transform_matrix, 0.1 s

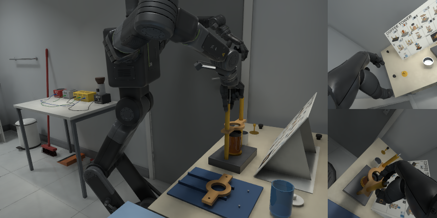R 402 -137 259, 0 0 -100, 30 95 0, 24, tips 15 27 124, 24 67 126, 6 66 125, -10 40 66, -21 39 59. L 449 288 418, 0 0 -100, -95 30 0, 70, tips 15 -4 124, 24 -89 126, 6 -90 126, -10 -40 66, -22 -39 59. Base. Camera 370 -1037 503, -23 94 -27, 97 23 -5
right matrix: -0.953 0.303 0.000 0.402 0.303 0.953 -0.002 -0.137 0.000 -0.002 -1.000 0.259; gripper: 0.024; thumb: 0.015 0.027 0.124; index: 0.024 0.067 0.126; middle: 0.006 0.066 0.125; ring: -0.010 0.040 0.066; little: -0.021 0.039 0.059
left matrix: -0.299 -0.954 0.003 0.449 -0.954 0.299 -0.002 0.288 0.001 -0.004 -1.000 0.418; gripper: 0.070; thumb: 0.015 -0.004 0.124; index: 0.024 -0.089 0.126; middle: 0.006 -0.090 0.126; ring: -0.010 -0.040 0.066; little: -0.022 -0.039 0.059
base: 0.000 0.000 0.000

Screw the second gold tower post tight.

right matrix: -0.999 -0.035 0.001 0.402 -0.035 0.999 0.001 -0.138 -0.001 0.001 -1.000 0.260; index: 0.024 0.066 0.126; little: -0.021 0.040 0.059
left matrix: -0.298 -0.954 0.002 0.449 -0.954 0.298 -0.003 0.288 0.002 -0.003 -1.000 0.417; gripper: 0.071; ring: -0.010 -0.040 0.065; little: -0.021 -0.039 0.059
